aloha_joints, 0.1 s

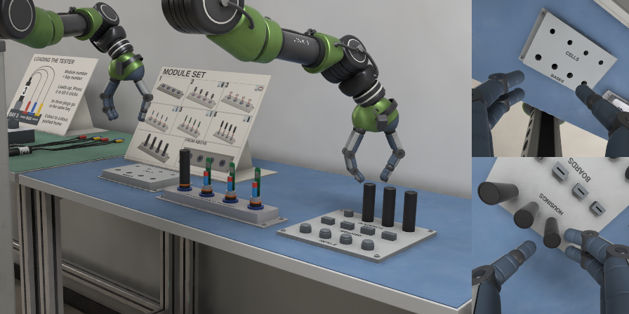R joints 9 15 65 -29 -50 -131, 592 -339 106, 0 0 -100, -71 70 0, 33, tips 0 -26 146, 12 25 147, -12 24 147. L joints 21 2 92 40 -89 96, 485 299 167, 1 1 -100, 43 -90 0, 60, tips 0 39 146, 12 -38 147, -12 -38 147. Torso joints 836. Base. Camera -533 -1002 388, 72 66 -20, 68 -73 2
[0.362, 0.034, 1.611, 0.690, -1.560, 1.675, 0.47, 0.000, 0.039, 0.146, 0.012, -0.038, 0.147, -0.012, -0.038, 0.147, 0.150, 0.261, 1.142, -0.512, -0.870, -2.289, 0.26, 0.000, -0.026, 0.146, 0.012, 0.025, 0.147, -0.012, 0.024, 0.147, 0.836, 0.000, 0.000, 0.000]

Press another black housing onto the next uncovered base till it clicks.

[0.362, 0.034, 1.611, 0.690, -1.560, 1.675, 0.48, 0.000, 0.039, 0.145, 0.012, -0.038, 0.147, -0.012, -0.037, 0.147, 0.147, 0.278, 1.078, -0.534, -0.831, -2.254, 0.26, 0.000, -0.026, 0.146, 0.012, 0.025, 0.147, -0.012, 0.025, 0.147, 0.836, 0.000, 0.000, 0.000]
